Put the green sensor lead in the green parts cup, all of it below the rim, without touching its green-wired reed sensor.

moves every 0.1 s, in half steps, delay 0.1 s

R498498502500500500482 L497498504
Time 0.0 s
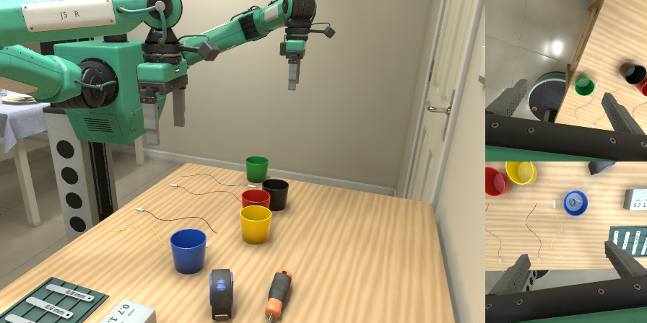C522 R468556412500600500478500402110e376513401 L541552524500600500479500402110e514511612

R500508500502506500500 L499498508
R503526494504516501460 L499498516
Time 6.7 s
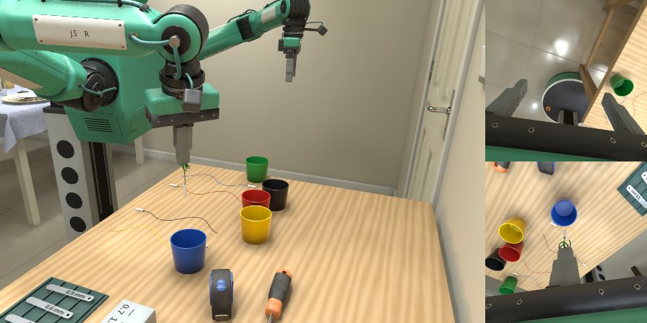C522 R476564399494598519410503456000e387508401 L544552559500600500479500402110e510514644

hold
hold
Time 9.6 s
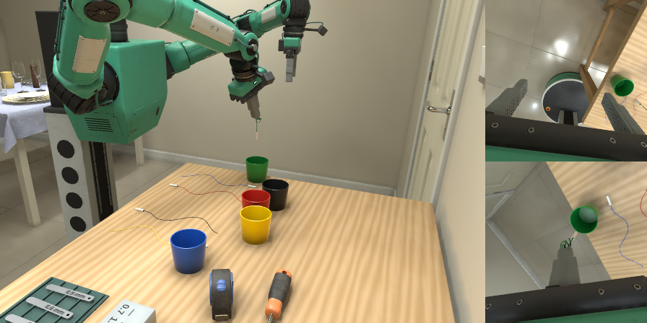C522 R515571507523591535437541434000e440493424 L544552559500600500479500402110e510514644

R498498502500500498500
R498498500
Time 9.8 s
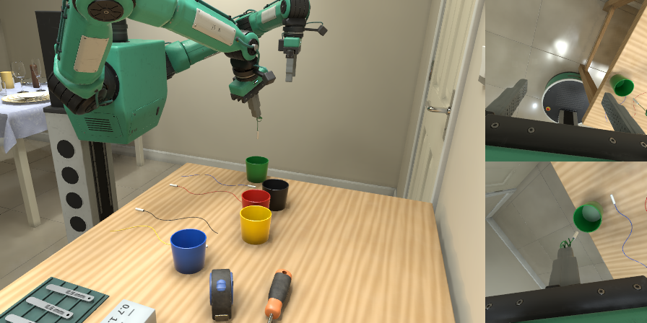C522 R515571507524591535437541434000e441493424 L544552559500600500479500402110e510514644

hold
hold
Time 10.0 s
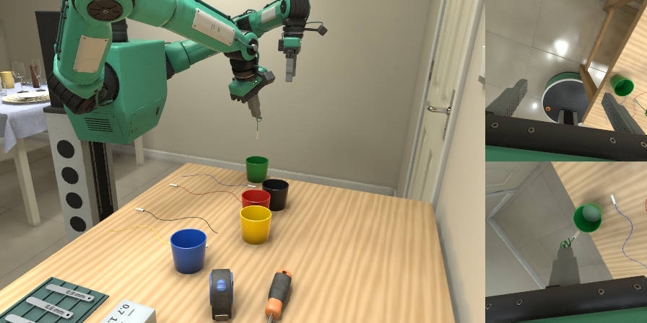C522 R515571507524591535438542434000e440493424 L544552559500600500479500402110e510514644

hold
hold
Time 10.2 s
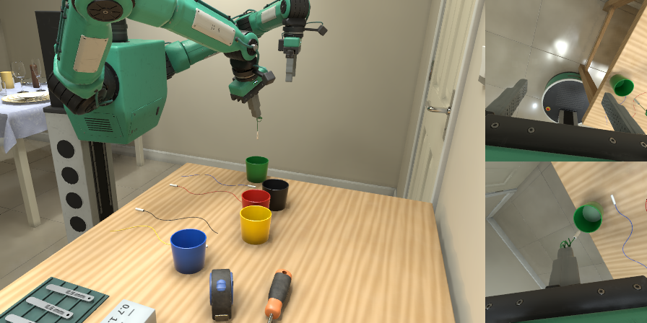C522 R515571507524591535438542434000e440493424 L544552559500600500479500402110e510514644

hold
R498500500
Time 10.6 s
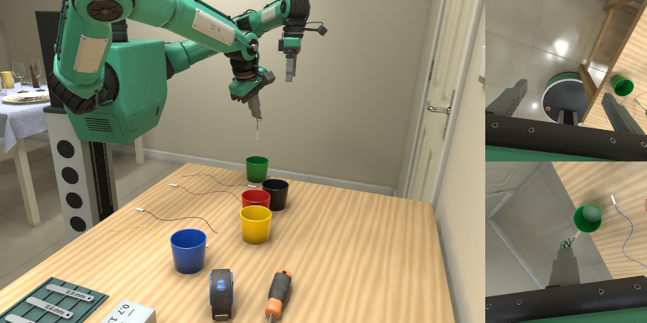C522 R515571507524591535438542434000e440493424 L544552559500600500479500402110e510514644

hold
R502508502
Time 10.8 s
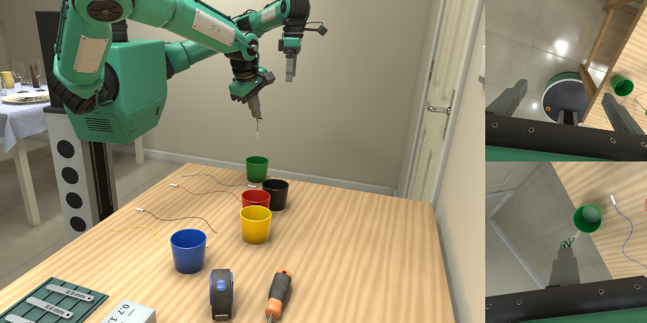C522 R515571507524591535438542434000e440493424 L544552559500600500479500402110e510514644

R506522503
R506534503
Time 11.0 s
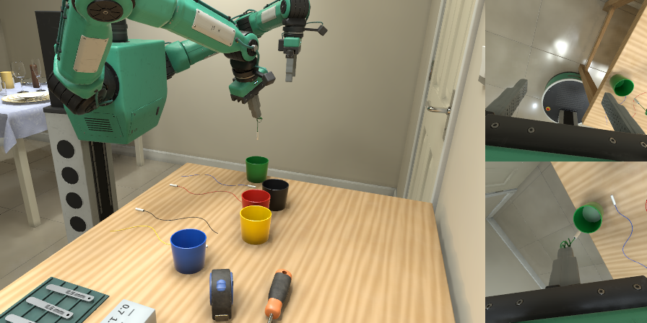C522 R515572507524591535438542434000e441493424 L544552559500600500479500402110e510514644

R502542502
R498550502e524524500
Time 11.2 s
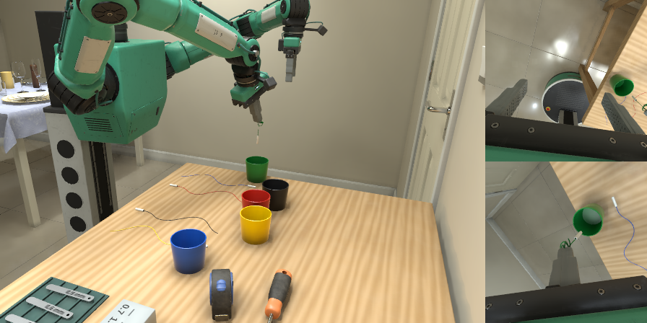C522 R516577507524591535438542434000e444494425 L544552559500600500479500402110e510514644

R496558501e528542489
R498562500e530544491
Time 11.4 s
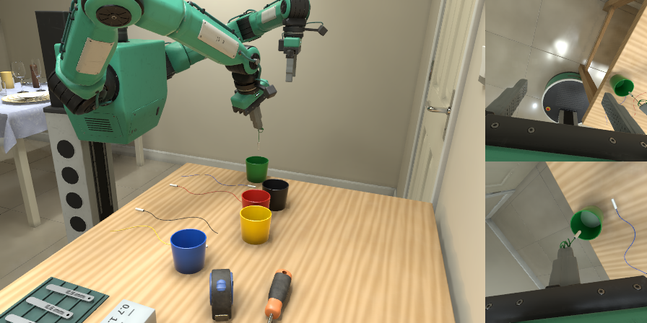C522 R516583508524591535438542434000e447498424 L544552559500600500479500402110e510514644

R498560500
R498556500
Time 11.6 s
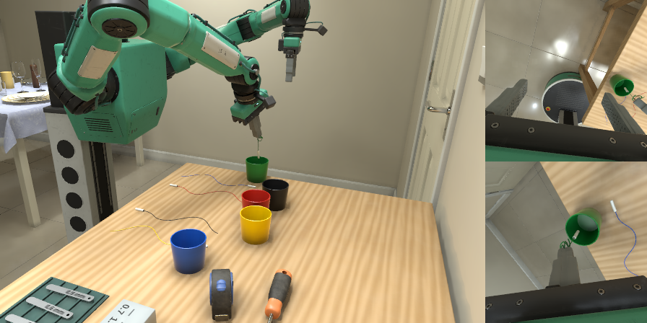C522 R516588507524591535438542434000e448500423 L544552559500600500479500402110e510514644

R498550502
R499546508
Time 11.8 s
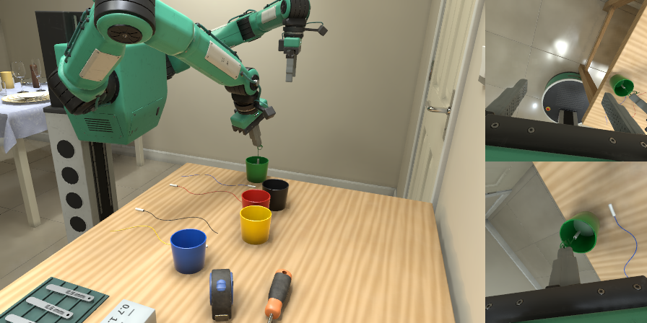C522 R516596507524591535438542434000e451503424 L544552559500600500479500402110e510514644

R500544512e530530505
R502540513e529544497
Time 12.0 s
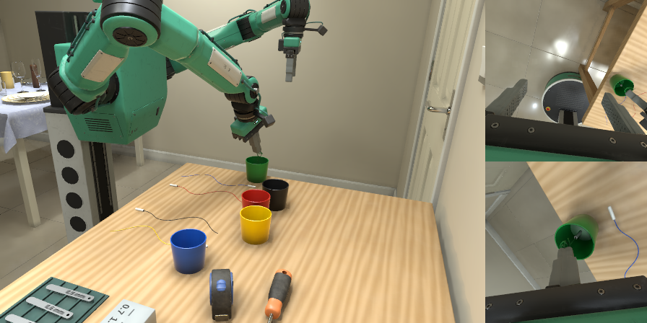C522 R516600508524591535438542434000e453503425 L544552559500600500479500402110e510514644

R500540510e527550495
R499536506e521538496
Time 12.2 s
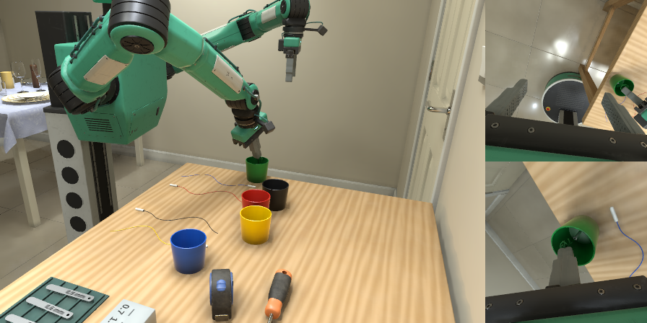C522 R517605510524591534438541434000e457510425 L544552559500600500479500402110e510514644

R498528502e513528496
R498514502
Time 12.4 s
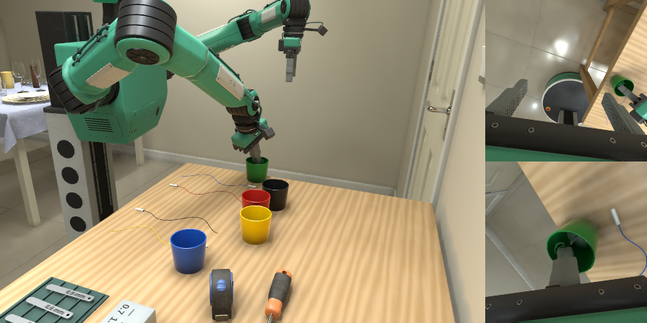C522 R517609510524591535438542434000e458513424 L544552559500600500479500402110e510514644

hold
hold
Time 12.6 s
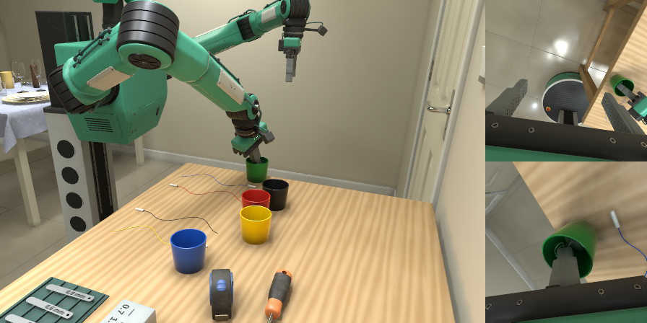C522 R517610510524591535438542434000e459513425 L544552559500600500479500402110e510514644

hold
hold
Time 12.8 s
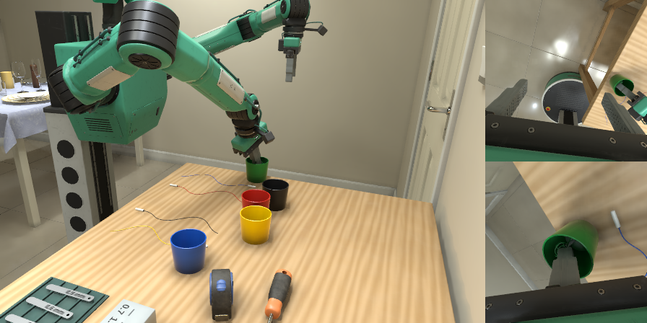C522 R517610510524591534438542434000e459513425 L544552559500600500479500402110e510514644

R498498500500500500513
hold
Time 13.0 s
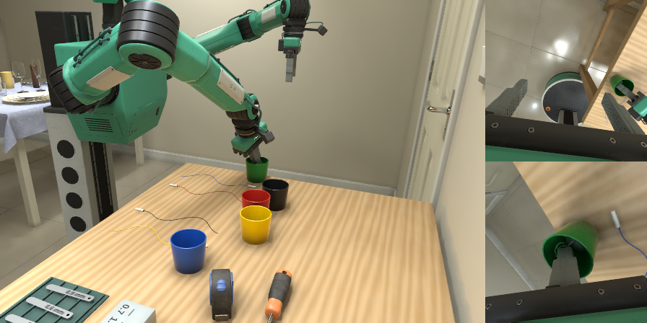C522 R517610510524591534438542434000e459513425 L544552559500600500479500402110e510514644

hold
hold
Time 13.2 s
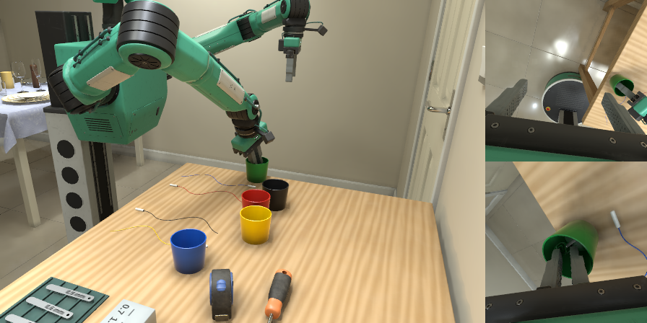C522 R517610510524591535438542434013e459513424 L544552559500600500479500402110e510514644

R494490497
R492474490
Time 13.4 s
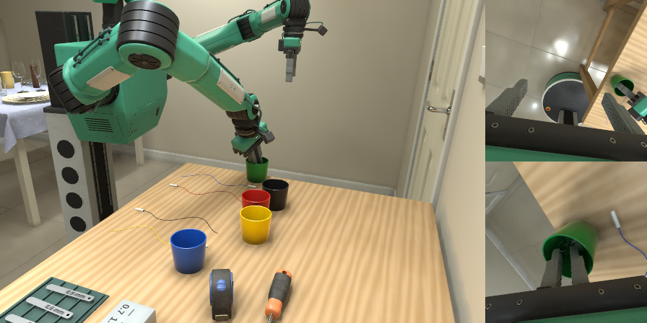C522 R517610510524591535438542434013e459513424 L544552559500600500479500402110e510514644

R487452483
R482430476
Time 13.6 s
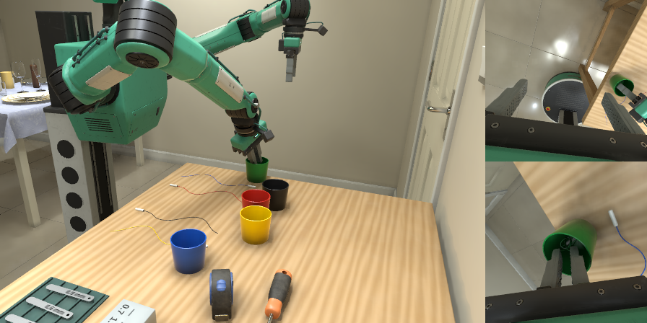C522 R516607509524591535438542434013e455511422 L544552559500600500479500402110e510514644

R481412478500500500513
R489400484
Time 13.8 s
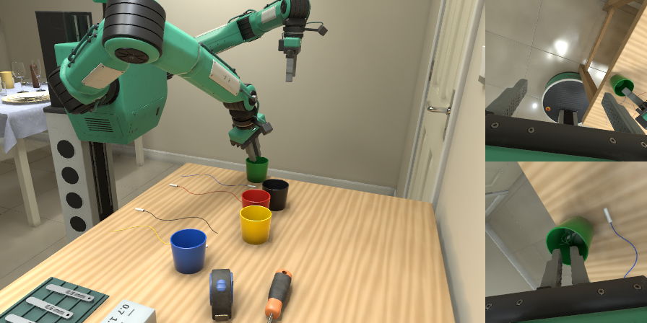C522 R515601507524591535438542434013e452509420 L544552559500600500479500402110e510514644

R493398493500500500524e460478485
R496398497e469480492
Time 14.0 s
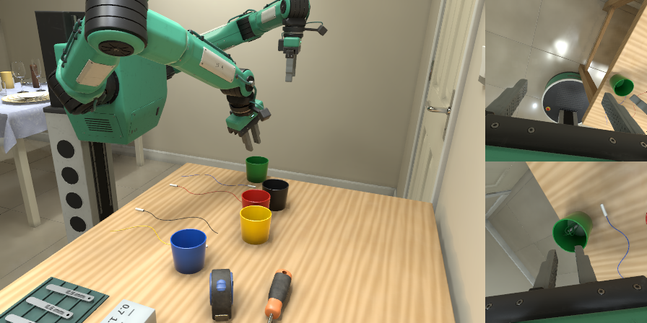C522 R513588504524591535438542434036e444505417 L544552559500600500479500402110e510514644

R498414500500500500513e480480500
R500438502e487484502
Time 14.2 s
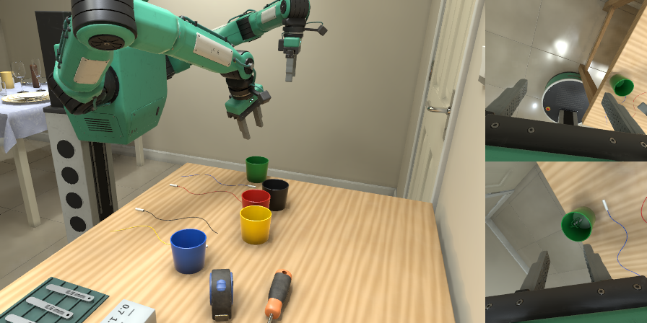C522 R513580504524591535438542434050e442504417 L544552559500600500479500402110e510514644

R500462502e496494501
R498484502
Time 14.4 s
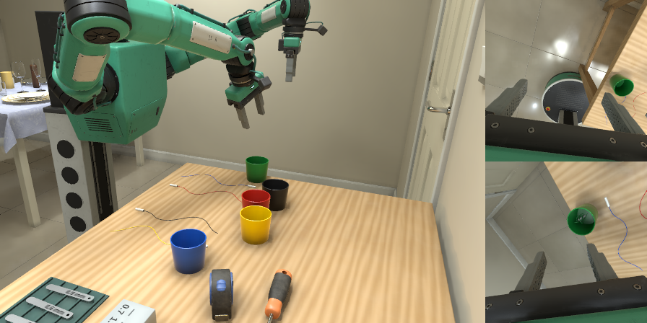C522 R513572504524590535438542434060e439501417 L544552559500600500479500402110e510514644

hold
hold
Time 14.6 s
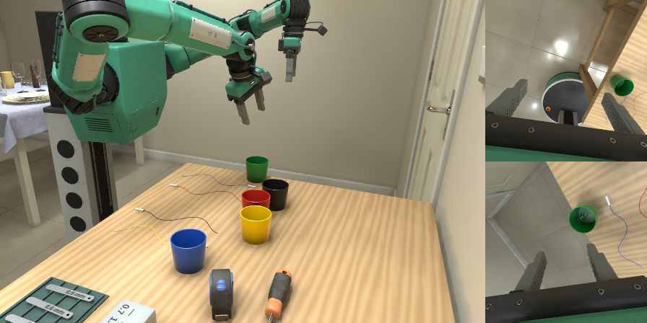C522 R513571504524590535437542434060e439501417 L544552559500600500479500402110e510514644

hold
hold
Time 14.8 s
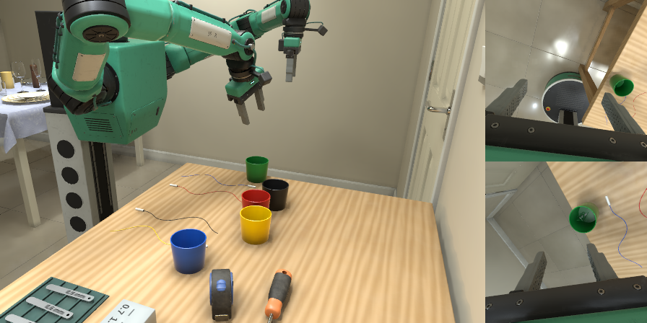C522 R513571504524590535437542434060e439501417 L544552559500600500479500402110e510514644

hold
hold
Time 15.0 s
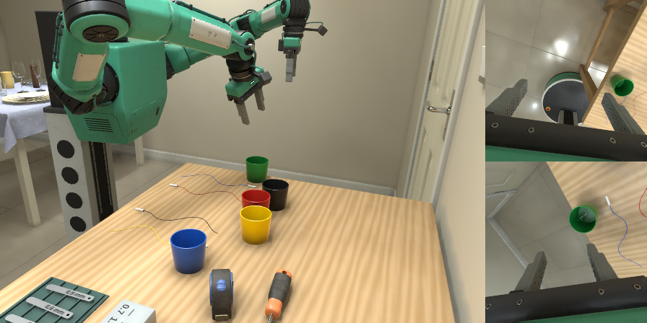C522 R513571504524590535437542434060e439501417 L544552559500600500479500402110e510514644

hold
hold
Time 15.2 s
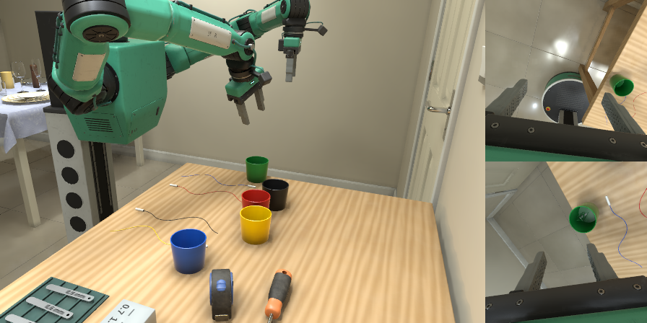C522 R513571504524590535437542434060e439501417 L544552559500600500479500402110e510514644

hold
hold
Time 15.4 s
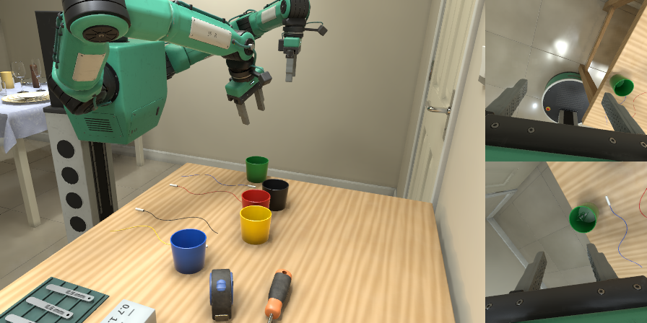C522 R513571504524590535437542434060e439501417 L544552559500600500479500402110e510514644

done
